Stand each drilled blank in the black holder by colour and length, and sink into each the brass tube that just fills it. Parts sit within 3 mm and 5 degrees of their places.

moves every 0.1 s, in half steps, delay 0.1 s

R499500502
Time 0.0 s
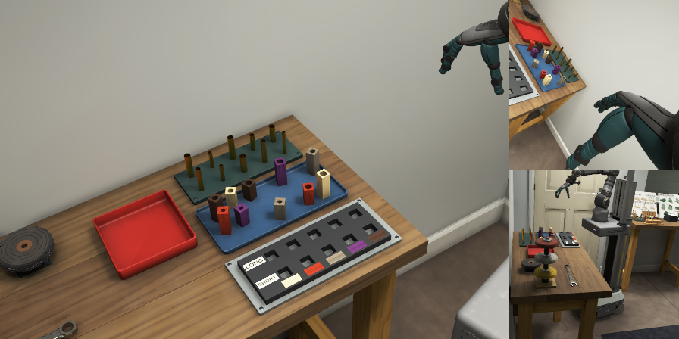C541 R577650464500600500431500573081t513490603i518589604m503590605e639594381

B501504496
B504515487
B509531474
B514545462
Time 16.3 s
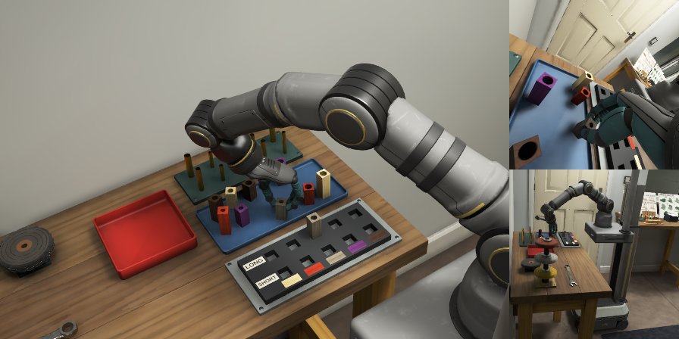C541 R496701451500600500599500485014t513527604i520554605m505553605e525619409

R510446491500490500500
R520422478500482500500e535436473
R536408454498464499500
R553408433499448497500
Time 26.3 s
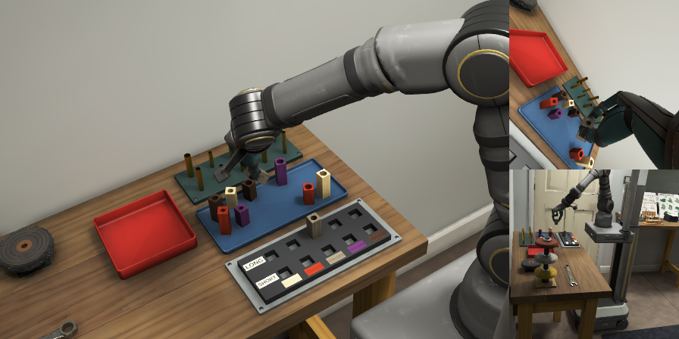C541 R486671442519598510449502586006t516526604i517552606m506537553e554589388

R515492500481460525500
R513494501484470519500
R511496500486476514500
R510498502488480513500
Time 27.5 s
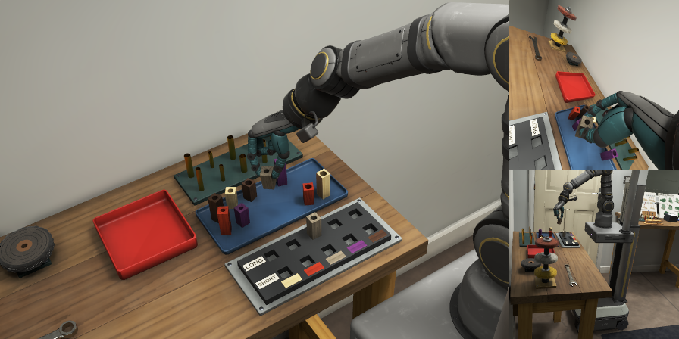C541 R493671439493597478409503542005t515526604i524550606m506537553e565587388

R539514488460430514500
R552528478460422508500t507519493i494479490
R565544466463412500500i497480491
R576562457473416498500
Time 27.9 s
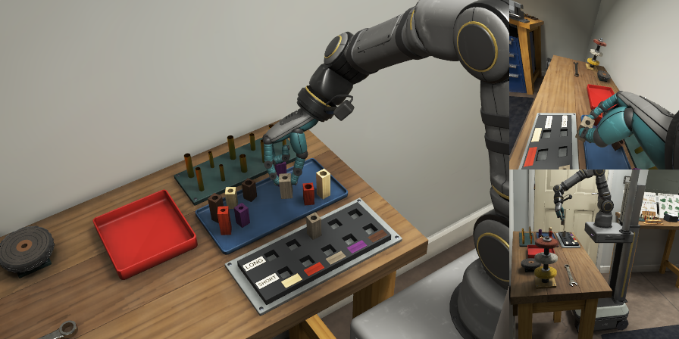C541 R500674436500590457400502504006t519525605i515551605m506537553e561590398

R578576452484432498500t500520493i503485494
R565582457494456500500t496519493
R545580469498476499500
R524568484t494518494i503483493
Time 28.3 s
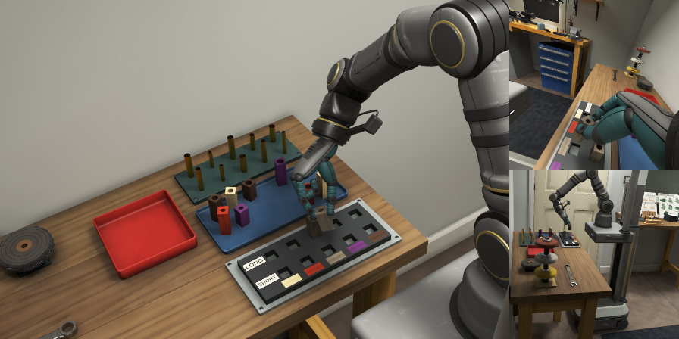C541 R513687428518586452406501466004t523527604i513551605m506537553e557596409

R509552493
R503534499
Rt495517494
hold
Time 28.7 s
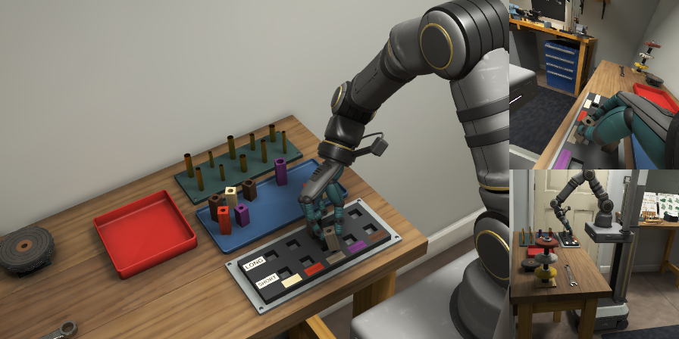C541 R515696426520586452407501463005t520527604i513551605m506537553e555599414

R499500502
hold
Rt496518493i503481492
R502500501
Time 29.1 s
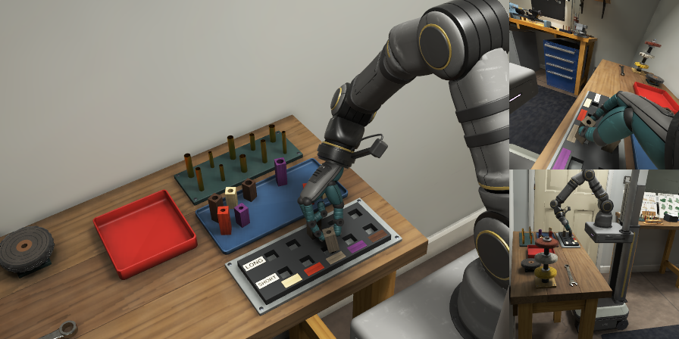C541 R515696426520586452407501463005t518527604i513552605m506537553e555600414

hold
hold
R500496500500490504500
R498496499501478509500
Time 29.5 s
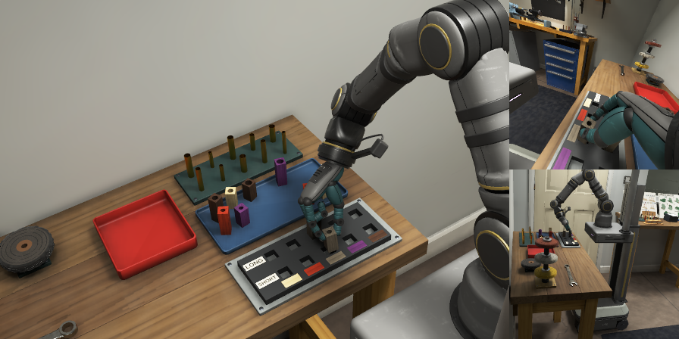C541 R515696426520586453407501462006t514526604i513551605m506537553e555600414

R498496499500468515500
R498498499500462517500
R499500502499462519500
R499502502500464517500
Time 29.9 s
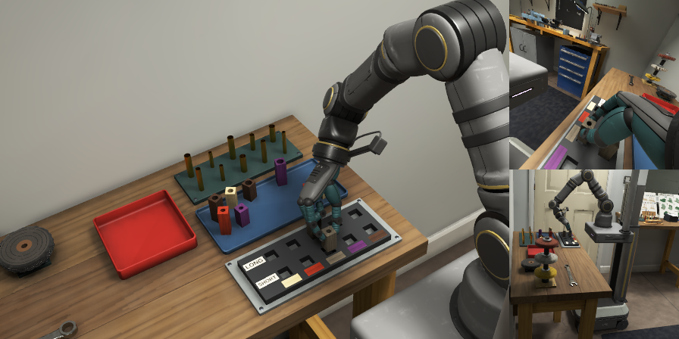C541 R515696426521588457416493446006t514526604i513551605m506537553e554601416

R500502500499474513500
R500502500501482509500
R500502500500490504500
R500500500
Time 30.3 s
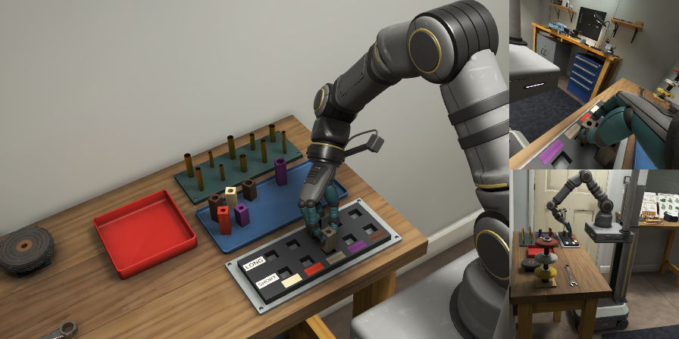C541 R514696426521589460426487434006t514526604i513551605m506537553e553604418

hold
hold
hold
R502498501500510496500t499518494i503482493
R502496501501518492500t499516495i503484494
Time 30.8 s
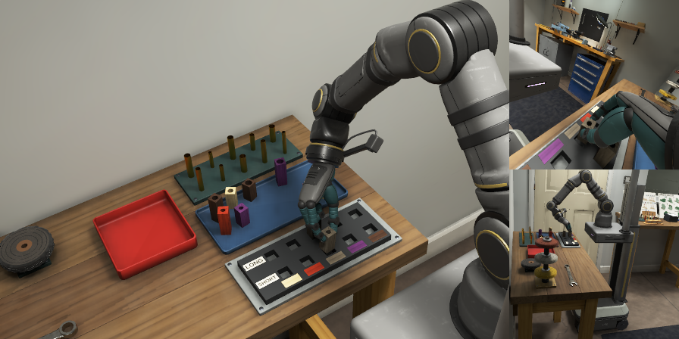C541 R514696426521589460427487433006t514526604i513551605m506537553e553604419

R502496501500526489500t499514496i503485495
R503498499500524489500i502486495
R503500499499520491500t501513496i502487496
R502502501500512494500t502513496i501488496
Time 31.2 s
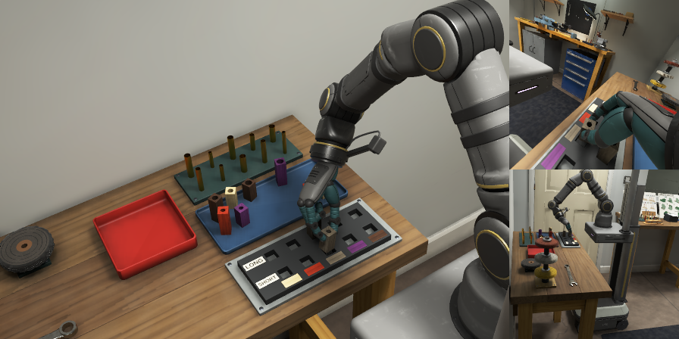C541 R515696426521588457418492444007t511525605i513551605m506537553e554602417

hold
hold
R500500500t502512497i502488496
hold
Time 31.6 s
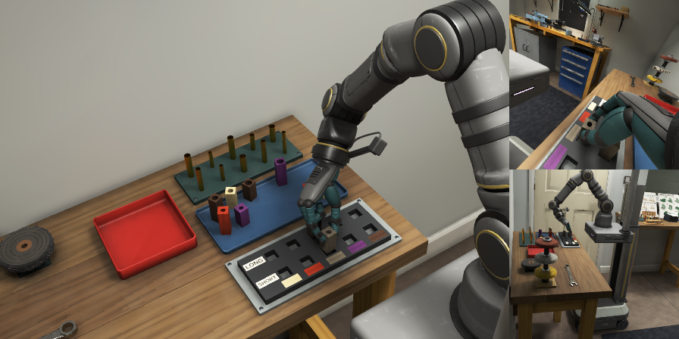C541 R515696426521588457416494447007t512525605i513552605m506537553e554602416

hold
hold
R502498501501506496500
R502498501503512493500
R500498500502518490500
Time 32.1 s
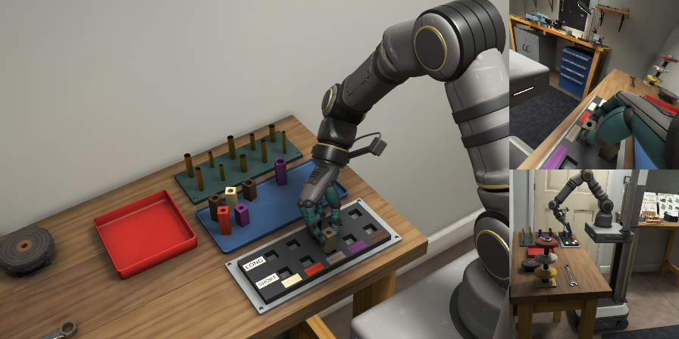C541 R515696426521588457415494447007t512525605i513552605m506537553e554601416

R500498500502518490500
R500498500501512492500
hold
R500500500
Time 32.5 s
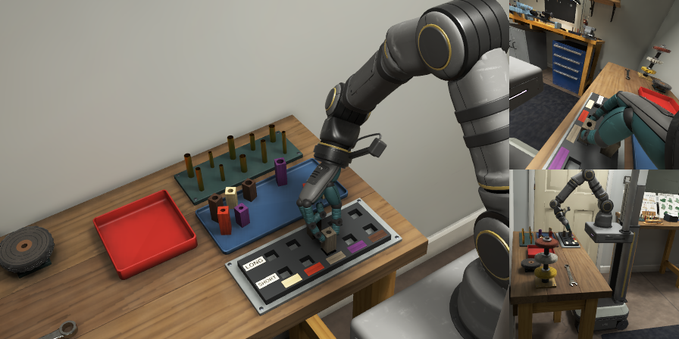C541 R515696426522587456410500456007t512525605i513552605m506537553e555600414

hold
hold
Rt503512496i502489496
hold
hold
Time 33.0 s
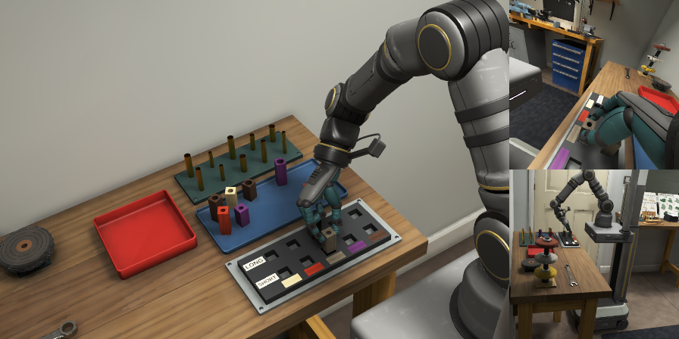C541 R515696426522587456410501456007t512525605i513551605m506537553e554600414

R502502501
R502504501500498500500
R502506501
R499506502e490506503
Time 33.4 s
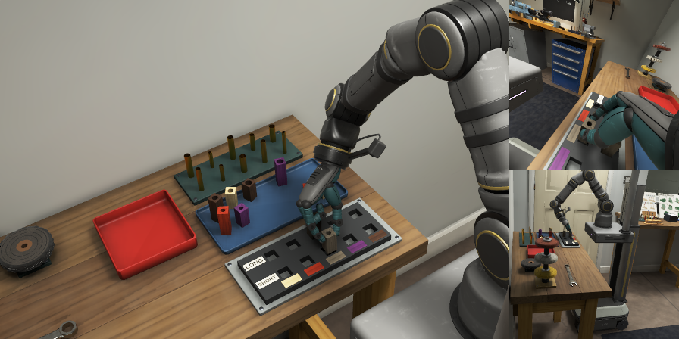C541 R515696426522587456410501456007t514525604i513552605m506537553e554600414

R500508500
R500508500
R502508501499500502500
R502510501
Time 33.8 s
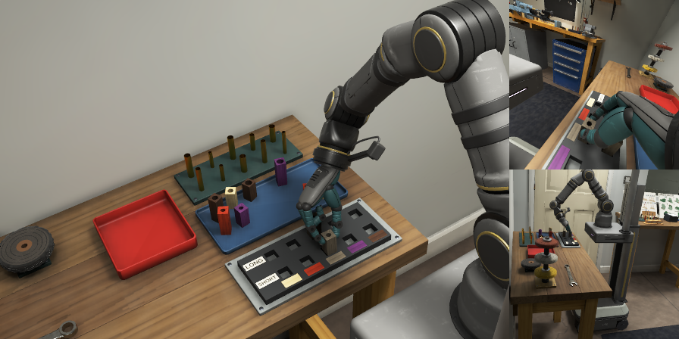C541 R515698426523587456410501456007t514526604i513552605m506537553e553601415

R502514501
R502516501
R502512501
hold
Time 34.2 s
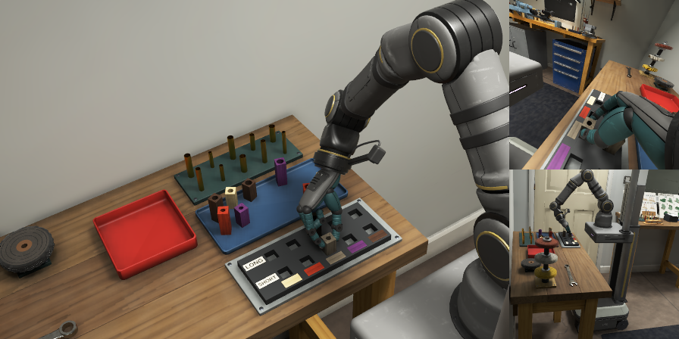C541 R515700426522587456410500456006t514526604i513552605m506537553e553602416

hold
hold
Rt501508498i501491497
R499498502t500503499i500497499
R499496502t500499500i500501500
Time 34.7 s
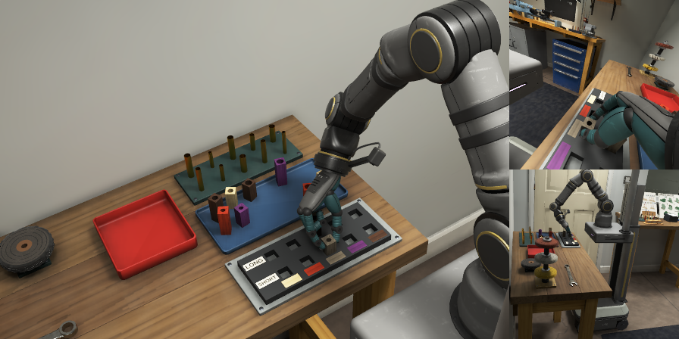C541 R515701426522587456410500456007t513526604i513552605m506537553e553602416

R500494500t500499500i500501500
R502492501t500498500i500502500
R502490501t500498500i500502500
R502486501t500494500i500506500m500500501
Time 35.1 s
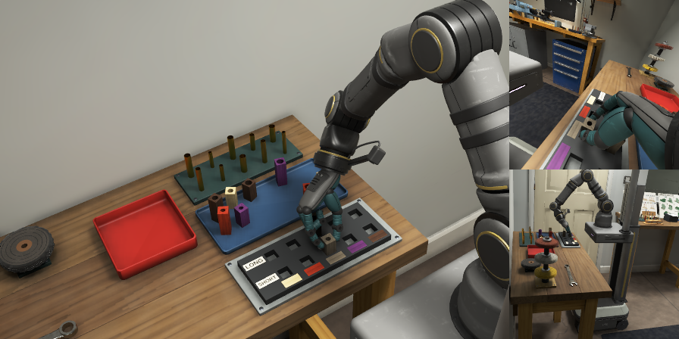C541 R515699426522587456410500456010t513523604i513555605m506537553e553602416

R502478501t500493500i500508500m500499505
R500464500i500506500m500499506
R500454500m500499506
R500454500m500500505
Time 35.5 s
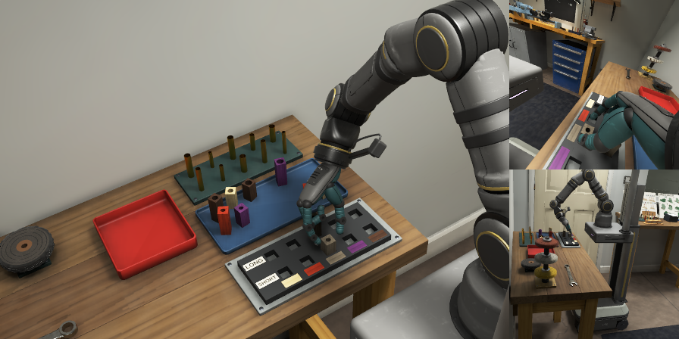C541 R515695426522587456410500456019t513517604i513562605m506536558e554600414

R502464501
hold
hold
R499498502
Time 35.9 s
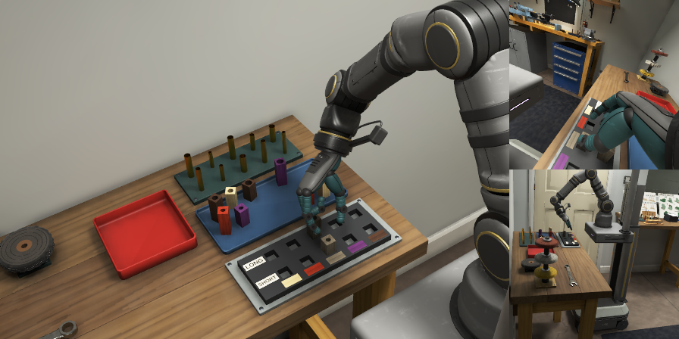C541 R515690426522587456410500456020t513517604i513562605m506536562e556597411

hold
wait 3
Rt500499500i500502500m500500501
Rt500493501i501508501m499501510
Rt500484501i504516501m498512530
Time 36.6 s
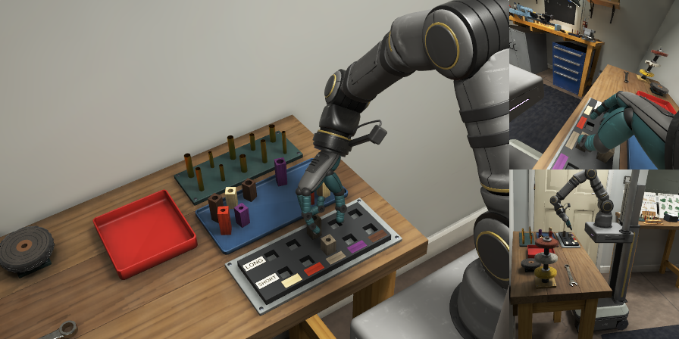C541 R515689426522587456410500456020t513516604i513563605m506536562e556597411

Rt500477500i504522500m499531540
Rt500479498i505519498m500549533
Ri504512498m501540516
Rm501525502
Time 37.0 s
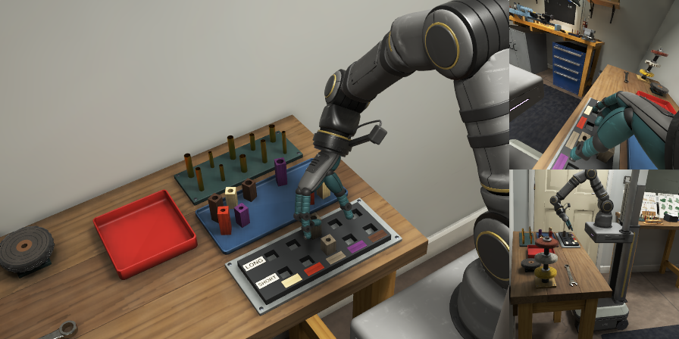C541 R515689426522587456410500456065t513496605i517584606m504562602e556597411

Rm501512499
hold
hold
R503492510502498501500t500509501i500495501m500493500
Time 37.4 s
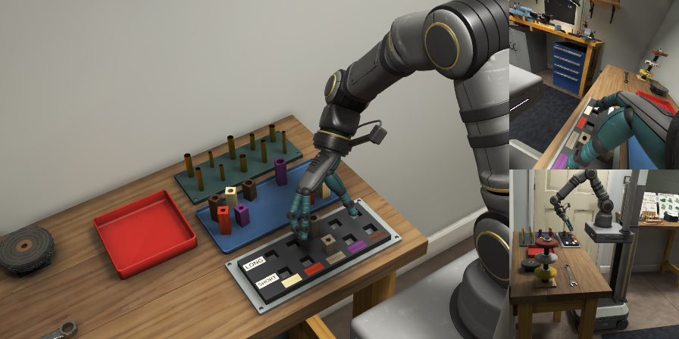C541 R515689426522587456410500456081t513490603i520589604m505588605e556597411

R503484520507498503500t500515501i500490501m500488500
R505478547516496509500t500515501i500488501m500488500
R506478571524494514500t500513500m500488500
R509484601536490519500t500512500i501492499m500488500
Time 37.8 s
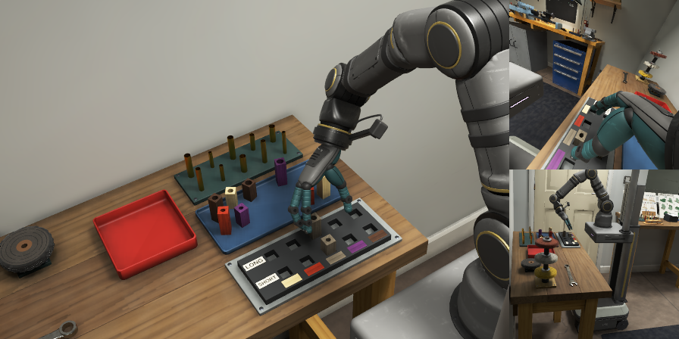C541 R515687429521589460411500455064t513502604i519579606m505579605e556597410

R508490618542488524500t500506500i501491499m500488500
R511500621544488524500t500507500i500490500m500495500
R510508614540490525500i500495500m500495500
R507518594533492520500i500495500m500497500
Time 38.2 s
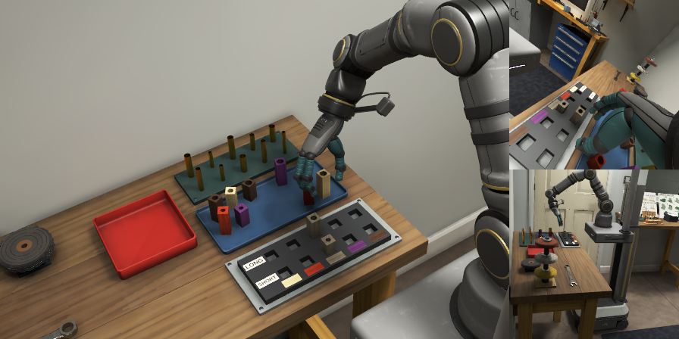C541 R516686449510598482414500449043t513512605i520568605m505566605e558598413

R506526571524494514500i500499500
R503528540516496509500t500506499i500496499m500496499
R501526518t500501500i500499500m500499500
R500516504t500505500i500497500m500497500
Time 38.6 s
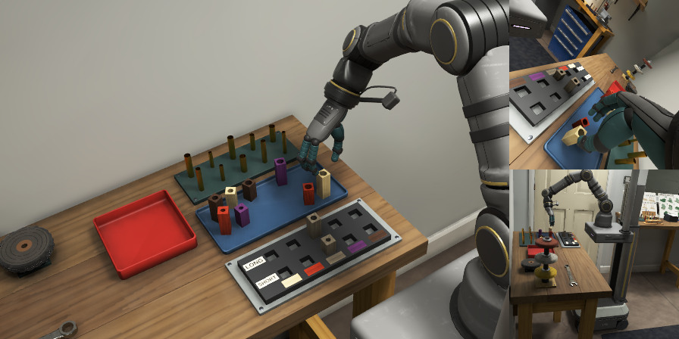C541 R517690464500600500417500445033t513517604i520564605m505562605e559602419

Rt500498500i500500501m500501500
Rt500498500m500501500
hold
hold
